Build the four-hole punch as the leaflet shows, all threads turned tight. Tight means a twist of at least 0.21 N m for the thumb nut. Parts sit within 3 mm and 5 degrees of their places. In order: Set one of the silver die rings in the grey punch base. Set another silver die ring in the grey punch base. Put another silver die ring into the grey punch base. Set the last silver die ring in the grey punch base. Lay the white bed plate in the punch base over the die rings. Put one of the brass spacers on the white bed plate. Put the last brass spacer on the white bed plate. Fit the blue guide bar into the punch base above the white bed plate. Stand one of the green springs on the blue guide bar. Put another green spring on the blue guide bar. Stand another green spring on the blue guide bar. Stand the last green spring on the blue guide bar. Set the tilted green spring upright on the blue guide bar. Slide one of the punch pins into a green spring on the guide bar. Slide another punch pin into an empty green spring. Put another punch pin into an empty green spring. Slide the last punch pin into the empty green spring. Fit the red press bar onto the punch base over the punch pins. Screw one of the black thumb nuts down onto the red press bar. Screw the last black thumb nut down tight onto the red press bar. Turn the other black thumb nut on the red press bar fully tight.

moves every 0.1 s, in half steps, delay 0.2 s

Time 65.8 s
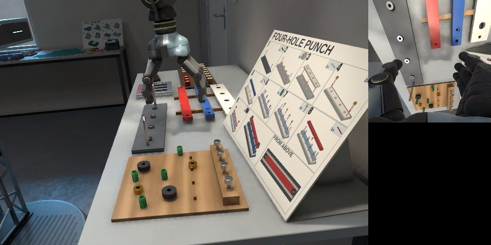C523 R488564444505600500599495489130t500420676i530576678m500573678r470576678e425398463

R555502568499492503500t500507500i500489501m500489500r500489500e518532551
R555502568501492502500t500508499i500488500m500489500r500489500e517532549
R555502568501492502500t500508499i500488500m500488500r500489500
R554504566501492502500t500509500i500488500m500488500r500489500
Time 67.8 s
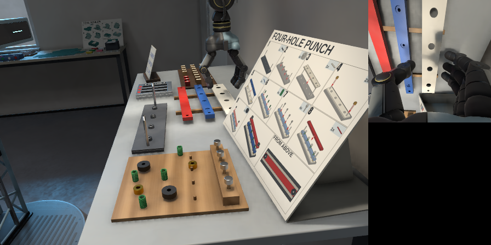C523 R528572494500600500600500509068t500452676i530544678m500544678r470544678e439429491

hold
Ri500500501
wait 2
R501510497499500498500
R501522497501500496500
R502534499500500494500
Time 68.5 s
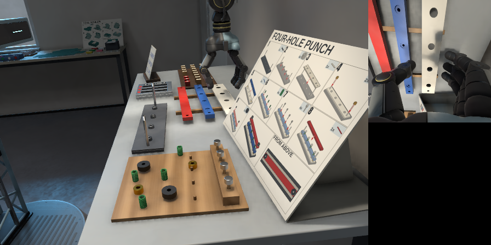C523 R528573494500600500600500509068t500453676i530544678m500544678r470545678e439429491

R504536499500502494500
R502536499
R500532500
R500524500
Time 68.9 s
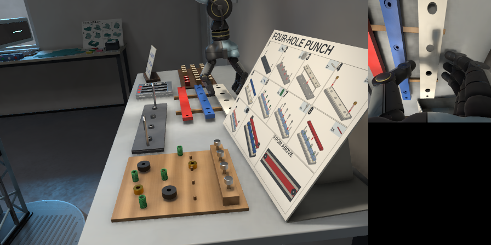C523 R529581494504600500600496508068t500453676i530544678m500544678r470545678e440434491

R502514499
R499508498
hold
hold
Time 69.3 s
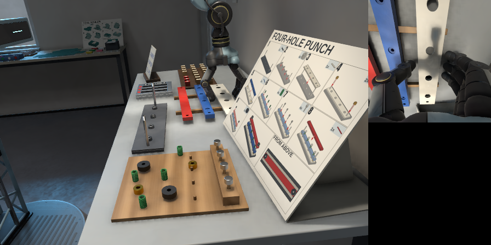C523 R529584494504600500600496508068t500453676i530544678m500544678r470545678e441436492

Rt500502500i500498500m500498500r500498500
Rt500505500i500495500m500495500r500495500
Rt500505500i500495500
Rt500505500i500494500m500495500r500495500
Rt500505500i500494500m500495500r500495500
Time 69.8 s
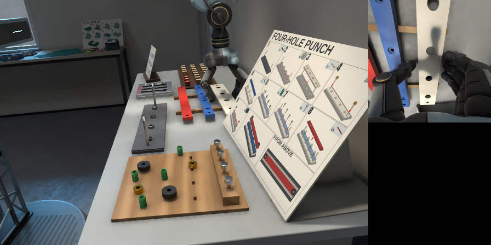C523 R529585493504600500600496508063t500455676i530542679m500542678r470542678e442436491

Rt500505500i500494500m500495500r500495500
Rt500505500i500494500m500495500r500495500
Rt500500499i500499500m500499500r500499500
Rt500510498i500495498m500496499r500496499
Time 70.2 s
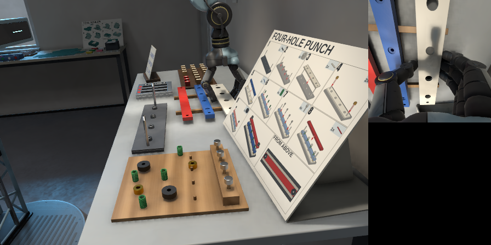C523 R529585493504600500600496508053t500460676i530536679m500536678r470537678e442436491

Rt500520495i500490497m500492498r500491498
Rt500527492i500486496m500488497r500487497
Rm500488497
Rt500526492i500485496m500487497r500486497
Ri500485497
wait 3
R500492500e496496506
R500484500e496492506
R500476500e494486502
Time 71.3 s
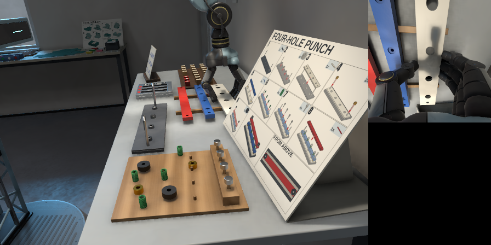C523 R529585493504600500600496508050t500462675i530535678m500535678r470536678e441436492

R500472500
R500466500
R500464500
R500472500
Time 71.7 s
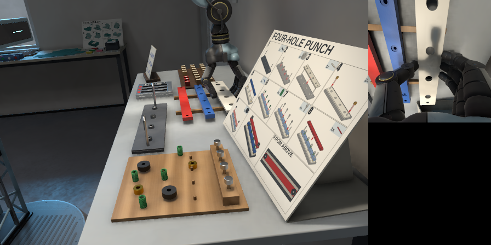C523 R529580493504600500600496508050t500462675i530535678m500535678r470536678e440432492

R500482500
hold
hold
hold
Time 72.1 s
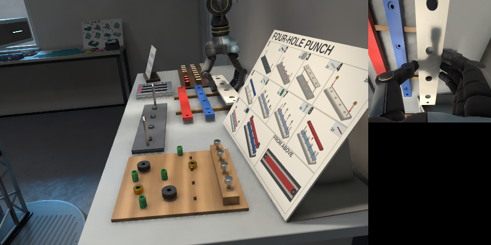C523 R529575493504600500600496508050t500462675i530535678m500535678r470536678e439430492

R496486499
R487472498
R461460492
R432458487501500502500
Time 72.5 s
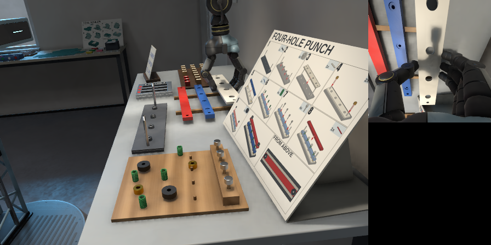C523 R529574493504600500600496508050t500462675i530535678m500535678r470536678e438429492

R409456483499500504500
R400454479499502504500
R399456476e446420495
R398460469499502504500
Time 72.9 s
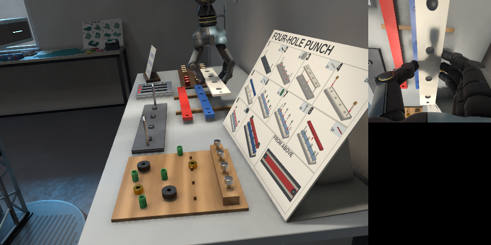C523 R516566491503600500600497508050t500462675i530535678m500535678r470536678e431415491

R401466458
R406474443499502503500
R414482428500502500500
R423490419500502500500
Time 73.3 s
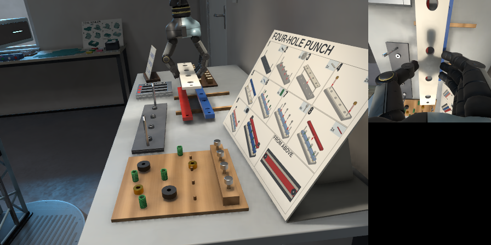C523 R492557483502600500600498506050t500462675i530535678m500535678r470536678e417395486

R435498410500504500500
R443504408499504498500
R452506415
R456506428499502498500
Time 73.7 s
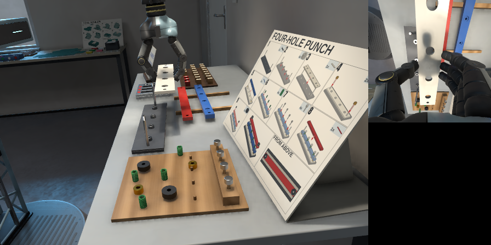C523 R478555467503600500600497504050t500462675i530535678m500535678r470536678e413388476

R468510445
R478516461
R488518479500500500500
R496516493
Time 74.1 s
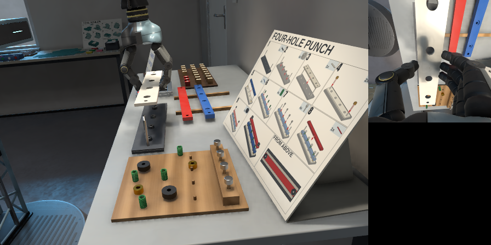C523 R469557452505600500600495503050t500462675i530535678m500535678r470536678e412385465

hold
hold
R500498500
hold
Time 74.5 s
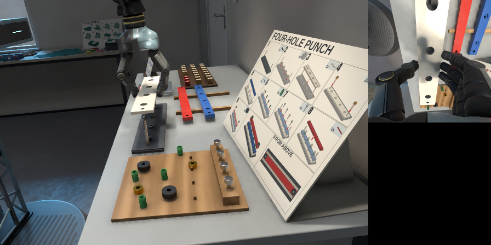C523 R467560449505600500600495503050t500462675i530535678m500535678r470536678e414386462

hold
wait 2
R500506500
R499512498501500502500
R499512498
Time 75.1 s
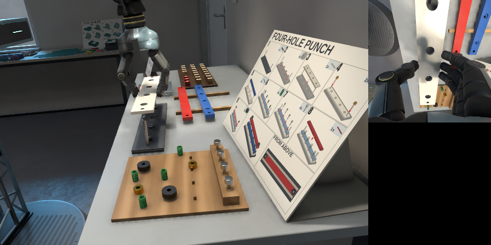C523 R467560449505600500600495503050t500462675i530535678m500535678r470536678e415387462

R500512500
R500512500
R500512500
R499510498
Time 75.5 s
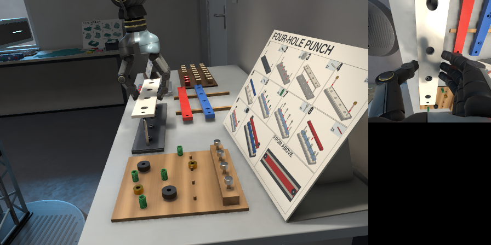C523 R467563449504600501600496503050t500462675i530535678m500535678r470536678e417389461

R499510498
R500510500
R500510500
hold
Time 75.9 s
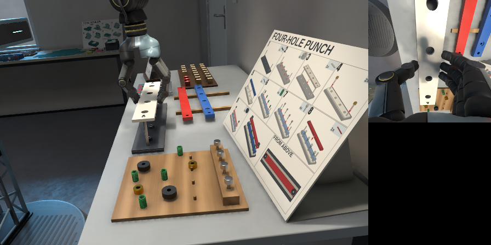C523 R467565449505600500600495503050t500462675i530535678m500535678r470536678e419390460

R500500500
hold
hold
R500510500
R500524500
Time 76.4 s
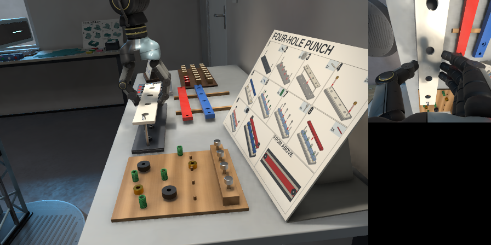C523 R467567449505600501600495503050t500462675i530535678m500535678r470536678e420391460

R500536500
R500540500
R499540498
R500538500
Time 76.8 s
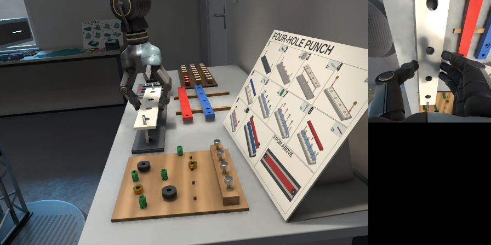C523 R467573449504600501600496503050t500462675i530535678m500535678r470536678e424396458

R500530500
R500520500
R499512498
R497508499
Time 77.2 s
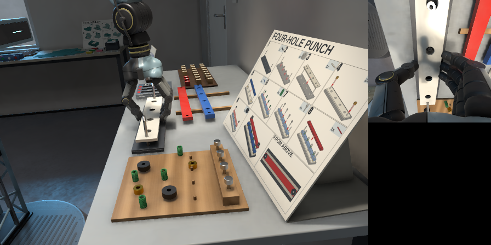C523 R467581449504600500600496503050t500462675i530535678m500535678r470536678e429401457

R500504500
hold
hold
R500504500t500519496i500488498m500489498r500489498
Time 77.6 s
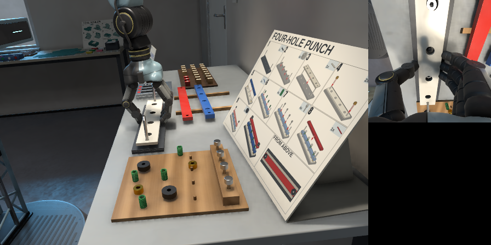C523 R467582449504600500600496503050t500462675i530535678m500535678r470536678e429402456

Rt500506499i500496499m500496499r500496499
Rt500499500i500501500m500501500r500501500
hold
Rt500499500
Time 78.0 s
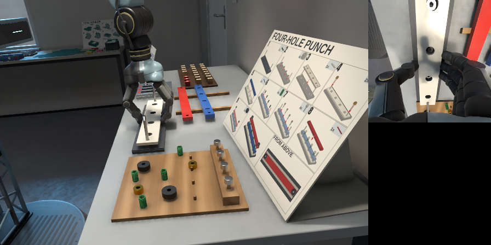C523 R467582449504600500600496503051t500462675i530536679m500536678r470537678e429402457

Rt500499500i500501500m500501500r500501500
Rt500497500i500503500m500503500r500503500
Rt500493500i500507500m500506500r500506500
Rt500492500r500505500
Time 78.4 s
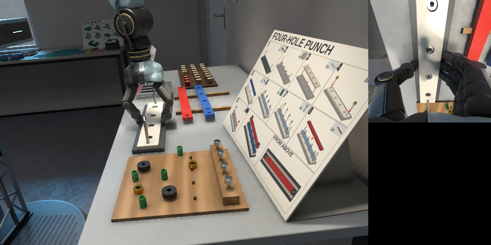C523 R467582449504600500600496503054t500460675i530537679m500538678r470538678e430403456

Rt500492500
Rt500494501
Rt500499500
Rt500502500
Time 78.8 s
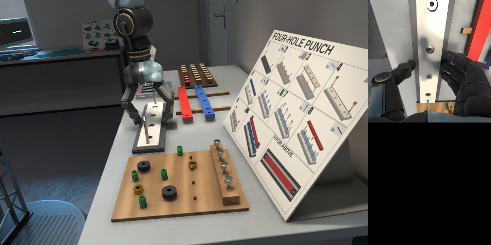C523 R467582449504600501600495503068t500452675i530543679m500543678r470543678e430403456

Rt500503500
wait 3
R500488500
R499476498
R499464484
R500460462e478472491
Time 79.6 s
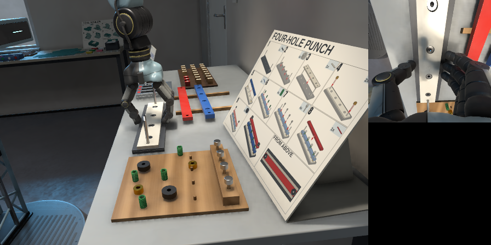C523 R467581449505600501600495503066t500454676i530544679m500543678r470543678e429402456

R501472430e486482467
R502488408e494496441
R502496396e496502427
R502494396e495502430
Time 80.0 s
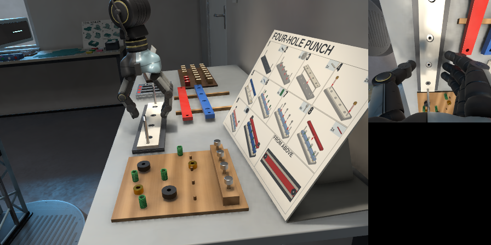C523 R467574441505600501600495503066t500454676i530544679m500543678r470543678e425397453

R502494400e494504432
R502496406e494506439
R501496417e494506447
R501496430e496504457
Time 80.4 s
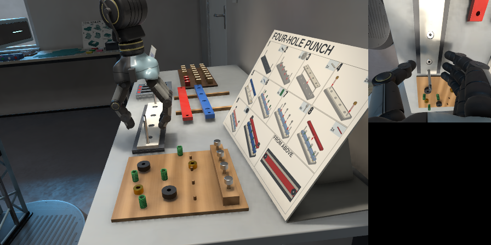C523 R468573416504600501600496503066t500454676i530544679m500543678r470543678e424397434

R502498444498500501500e497504467
R502498457
R501498472
R500498483
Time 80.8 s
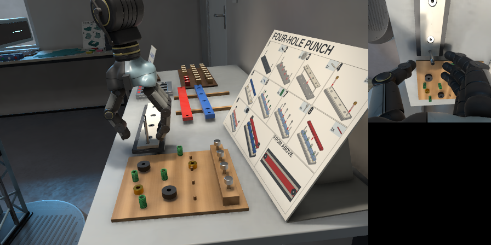C523 R468572402504600501600496503066t500454676i530544679m500543678r470543678e423398426

hold
R499500498
hold
hold
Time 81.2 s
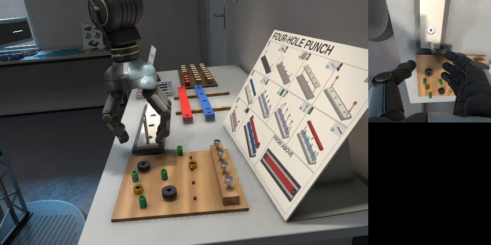C523 R468572399504600501600496503066t500454676i530544679m500543678r470543678e422399425

Rr500501500
Rt500493503i500512501m500507502r500511502
Rt500478505i500534501m500522504r500535501
Rt500463503i500561490m500537502r500566488
Rt500461498i500563480m500537498r500565480
Rt500475496i500546479m500526496r500536485
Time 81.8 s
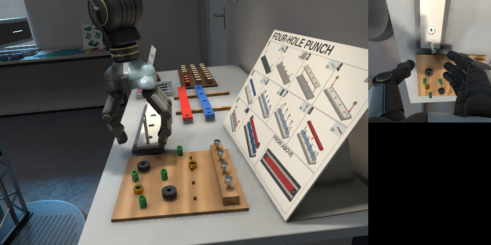C523 R468572399504600500600496503093t500441680i530566681m500557681r470566681e422399425

Rt500487496i500523485r500516489
Rt500493497i500510493r500510492
Rt500496498
Rt500499499m500499500
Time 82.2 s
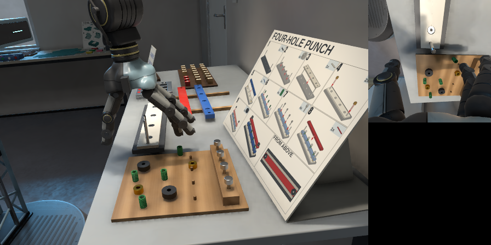C523 R468572399504600500600496503152t500411677i530622659m500589678r470617663e422398425

R500498500t500504500m500495500
R500496500t500508500m500492500
R500494500t500510500m500490500
R500492500t500510499m500490499
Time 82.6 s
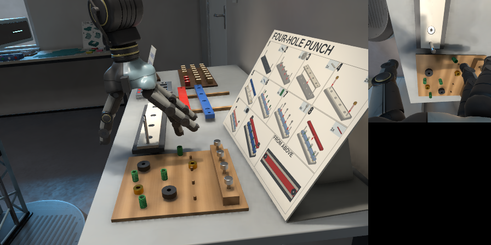C523 R468572399504600500600496503152t500411676i530625657m500586679r470625657e422398425

R500488500t500509499m500490499
R500486500t500507500m500490500
R500482500t500506500m500490500
R499480498t500506500m500489500
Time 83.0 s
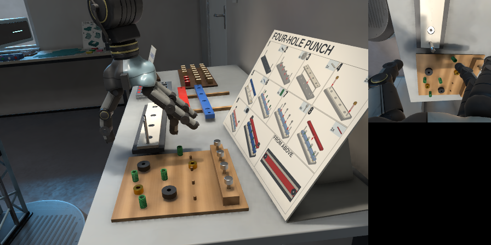C523 R468570399504600500600496503129t500422676i530625657m500574678r470625657e422397426

R499478496t500507500m500488500
R499480490t500508500m500488500
R502486480500498500500t500508499m500489500
R501496472t500509500m500489500
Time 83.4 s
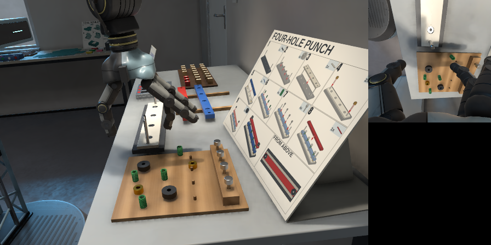C523 R468566398504600500600496503109t500429676i530625657m500561678r470625657e419394427

R502506468500496500500t500509500m500489495
R502510468t500509500m500488489
R499510466500498500500t500509500m500489485
R499508466500496500500t500509500m500490487
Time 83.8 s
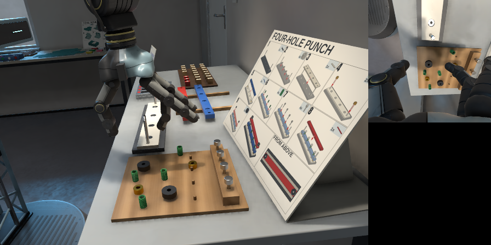C523 R469565393504600500600496505086t500438676i530625657m500547677r470625657e418394423

R501508466t500509498m500491492
R502510468500496500500t500510493m500490497
R502510468t500511488m500494499
R501508466500498500500t500511485m500495500
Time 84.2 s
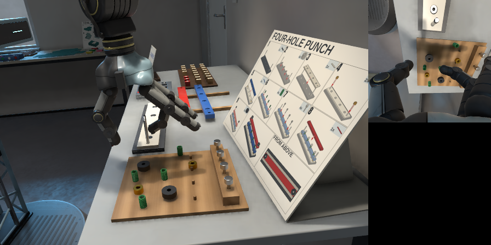C523 R469567386504600501600496507061t500448676i530625657m500533661r470625657e419397418

R500510468500496500500t500510488m500496500
R500510468t500509493
R500508468498498501500t500508497
R500508468498498501500t500507500
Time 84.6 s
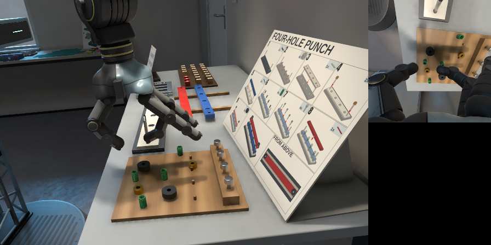C523 R469569379504600501599496510039t500463661i530625657m500525660r470625657e419400413

R501508472500496500500t500506500
R501508472t500502500m500499500
R500508475500498500500t500503499i500497503m500495498r500498502
R500506477t500502500i500499500m500499500r500499500
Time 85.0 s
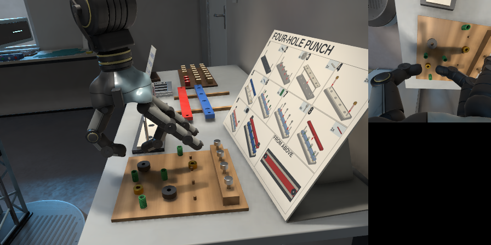C523 R469571371503600501599497512028t500472658i530625657m500523660r470625657e419403407

R501506478500498500500t500501500m500498500
R499510479500498500500t500501500i500501499m500502501r500502498
R499514484i500503497r500503497
R500514487t500501500i500503497r500503497
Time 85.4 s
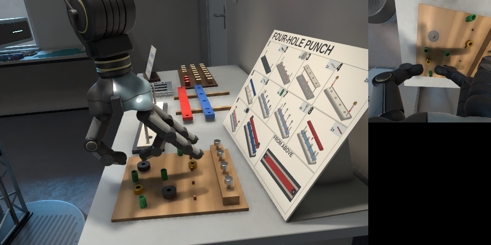C523 R469573367503600501599497513024t500474658i530621660m500521659r470621660e419405405

R502514493499498498500i500505496r500505496
R501514496r500503497
R499514498i500505496
R500514500i500504497r500505496
